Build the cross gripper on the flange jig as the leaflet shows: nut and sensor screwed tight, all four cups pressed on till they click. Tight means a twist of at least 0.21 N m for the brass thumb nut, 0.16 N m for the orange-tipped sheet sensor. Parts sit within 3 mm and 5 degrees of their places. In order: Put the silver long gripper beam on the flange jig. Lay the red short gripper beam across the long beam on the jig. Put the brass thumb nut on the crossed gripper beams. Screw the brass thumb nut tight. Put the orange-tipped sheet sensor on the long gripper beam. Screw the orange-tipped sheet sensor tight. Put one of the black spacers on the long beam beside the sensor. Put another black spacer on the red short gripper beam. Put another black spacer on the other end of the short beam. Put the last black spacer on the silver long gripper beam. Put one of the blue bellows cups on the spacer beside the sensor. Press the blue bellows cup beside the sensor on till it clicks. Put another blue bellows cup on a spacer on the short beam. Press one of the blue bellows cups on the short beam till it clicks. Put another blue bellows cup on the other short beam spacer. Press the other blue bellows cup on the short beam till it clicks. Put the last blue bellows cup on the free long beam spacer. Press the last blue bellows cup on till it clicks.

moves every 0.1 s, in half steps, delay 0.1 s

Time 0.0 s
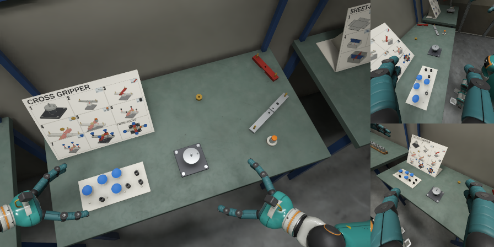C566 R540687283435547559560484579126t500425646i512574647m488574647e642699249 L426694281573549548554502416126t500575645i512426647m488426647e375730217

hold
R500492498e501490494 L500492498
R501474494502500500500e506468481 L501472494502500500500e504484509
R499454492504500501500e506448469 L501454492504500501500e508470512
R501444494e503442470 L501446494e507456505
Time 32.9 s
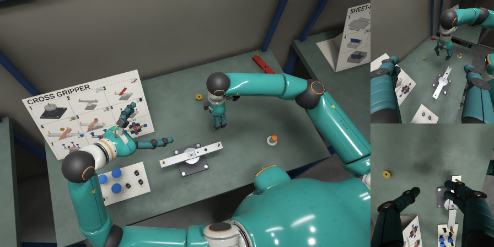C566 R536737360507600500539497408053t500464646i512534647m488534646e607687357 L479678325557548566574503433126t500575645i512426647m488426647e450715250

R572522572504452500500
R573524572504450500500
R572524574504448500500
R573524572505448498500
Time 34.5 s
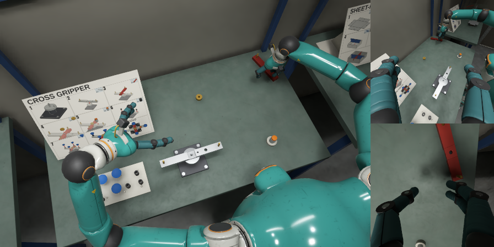C566 R598758424494599515595501532055t500464646i512535647m488535646e657698365 L480678325557548566575503433126t500575645i512426647m488426647e450715250

R552518553504464500500
R536512536503474499500
R518506518503486499500
hold
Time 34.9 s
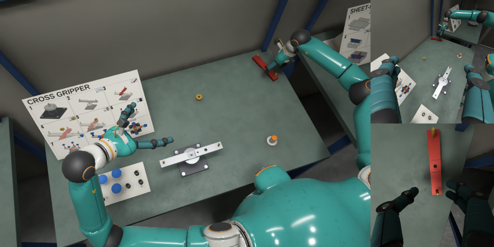C566 R609762434490598515584500554055t500464646i512535647m488535646e658701364 L480678325557548566575503433126t500575645i512426647m488426647e450715250

hold
R500500500
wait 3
R500500500
R501504503t500504500i500496500m500496500
R502522510500498500500t500505500i500495500m500495500
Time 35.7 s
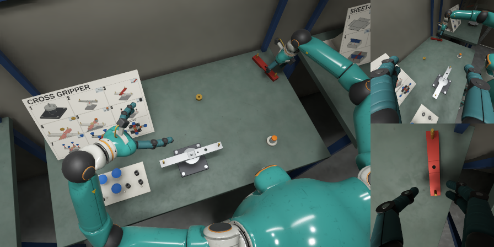C566 R609762434490598515584500555055t500464646i512535647m488535646e658701364 L480678325557548566574503433126t500575645i512426647m488426647e450715250

R504542515t500505500i500495500
R503550513t500505500i500495500m500495500
R502546505t500505500i500495500m500495500
R500536500t500505500i500495500m500495500
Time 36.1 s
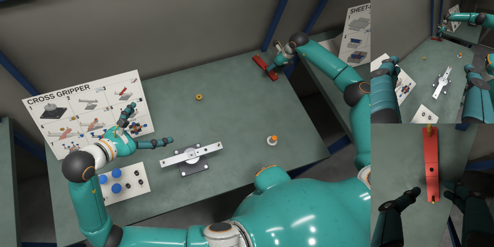C566 R609771437490598515583500556043t500469646i512530647m488530646e654706365 L479678326557548566575502433126t500575645i512426647m488426647e450715250

R502524501t500505500i500494500m500495500
R500516500t500505500i500494500m500496500
R498508499t500505500i500494500m500496500
R500504500t500505500i500494500m500496500
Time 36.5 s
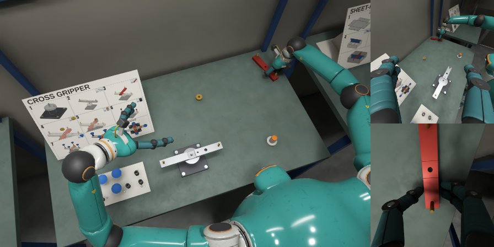C566 R610775437490598515583500556033t500475646i512524647m488525646e654708365 L480678325557548566574503433126t500575645i512426647m488426647e450715250

R500502500t500505500i500494500m500496500
Rt500500499i500499500m500496501
Rt500500499m500499500
Rt500512496i500490497m500493498
Rt500523492i500483494m500486495
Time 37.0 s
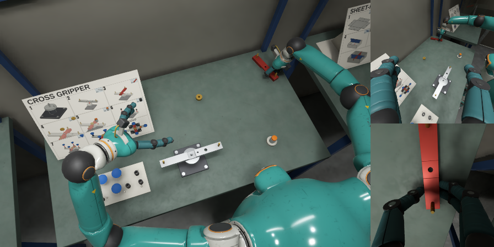C566 R610776437490598515583500556027t500477645i512521647m488521646e654708365 L480678325557548566574502433126t500575645i512426647m488426647e450715250

R498498499t500530486i500477490m500480492
R494482495t500528487
R490460488i500476490m500479492
R486440484
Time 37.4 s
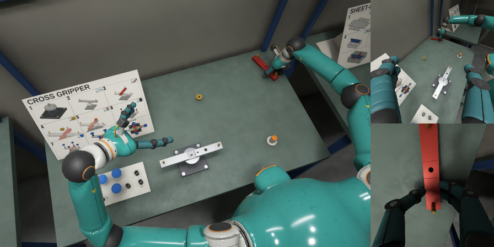C566 R609773436490598515583500556024t500480645i512520647m488521646e654707365 L480678326557548566574502433126t500575645i512426647m488426647e450715250

R483432476
R470438462500502500500
R460448451500506500500
R452458440500508500500
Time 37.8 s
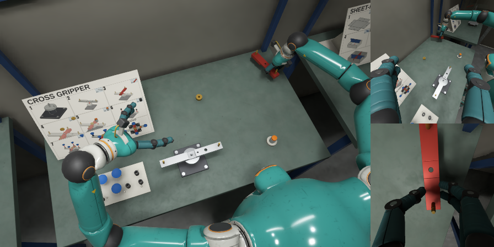C566 R603760429491598515584500555024t500480645i512520647m488521646e659700364 L480678325557548566574503433126t500575645i512426647m488426647e450715250

R449464436499508502500
R446466433499508502500
R446466433500508500500
R446466433500508500500
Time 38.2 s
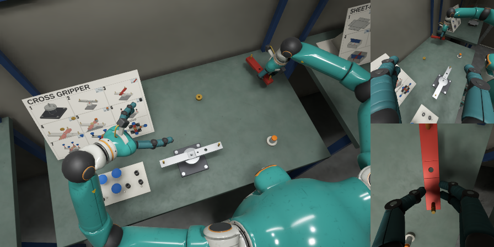C566 R591751413492598517588499548024t500480645i512520647m488521646e660695364 L480678325557548566574503433126t500575645i512426647m488426647e450715250

R444466434497508501500
R445470432497508501500
R445474432500508500500
R442480428500508500500
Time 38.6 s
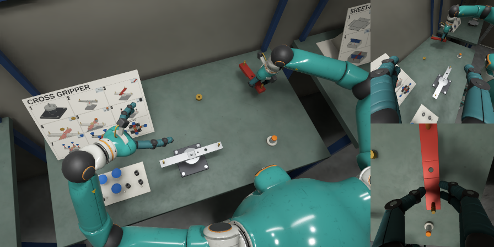C566 R579744398493598517590500543024t500480645i512520647m488521646e654691365 L480678325557548566574502433126t500575645i512426647m488426647e450715250

R439486425500508500500
R436492421500508500500
R436496423499510502500
R440498428499510502500
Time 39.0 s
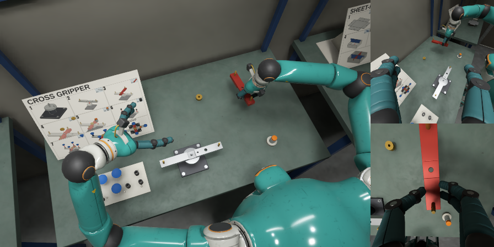C566 R567742383494598517593500537024t500480645i512520647m488521646e647690366 L480678325557548566574503433126t500575645i512426647m488426647e450715250

R446498433500508500500
R459500448
R471500463500502500500
R487500482
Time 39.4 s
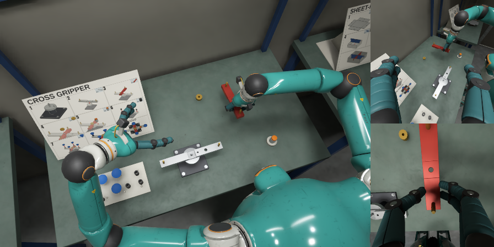C566 R556742370495598518595499532024t500480645i512520647m488521646e634689365 L479678325557548566574503433126t500575645i512426647m488426647e450715250

hold
R500498500
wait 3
B499502500
B497505500
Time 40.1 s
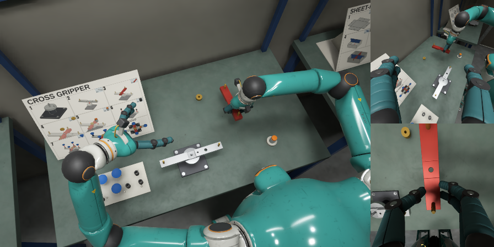C566 R555742369494598517595500532024t500480645i512520647m488521646e633689365 L480678325557548566574503433126t500575645i512426647m488426647e450715250

B493510500
B489516500
B486521500
Rt500526488 B483524500
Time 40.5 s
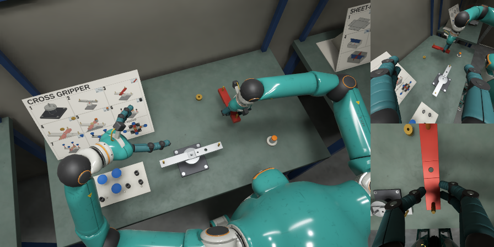C566 R553743365494598517595500532024t500480645i512520647m488521646e630690361 L477678322557549566574502433126t500575645i512426647m488426647e447715246

B481528500
B479531500
B477533500
B476535500
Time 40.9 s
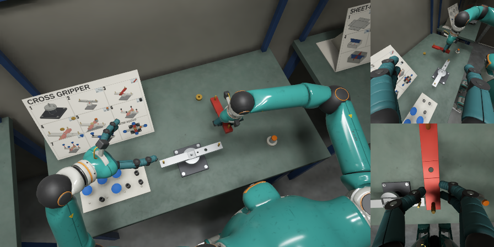C566 R542742352494598517595500532024t500480645i512520647m488521646e618689346 L466678308557548566574502433126t500575645i512426647m488426647e435715231

B476536499
B476536499
B476535500
B478533500
